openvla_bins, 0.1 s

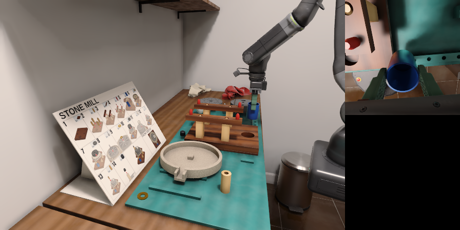R 372 -44 1018, 2 94 35, 32 -34 88, 51. Camera 1258, -2 -94 -35

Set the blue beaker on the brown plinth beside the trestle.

127 129 110 128 128 128 94
